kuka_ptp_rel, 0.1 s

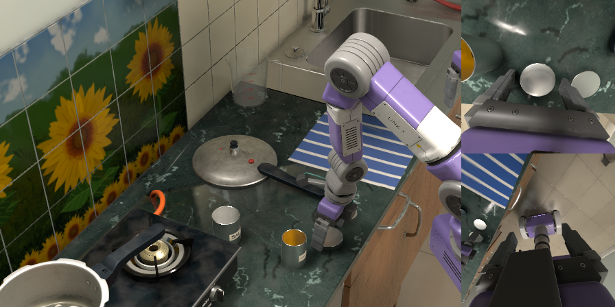R joints -31 29 -8 104 -17 57 34, 421 -36 259, 0 0 -100, 0 -100 0, 94. L joints 28 34 -7 134 -122 16 126, 311 354 24, 13 12 -98, 65 -76 0, 90. Torso joints 277. Camera -942 882 1264, 78 -19 -60, -26 -97 -4

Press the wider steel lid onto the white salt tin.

L: PTP_REL {A1 0.58, A2 0.49, A3 0.44, A4 -0.26, A5 -0.65, A6 0.28, A7 0.44}
L: GRIP(67.4)
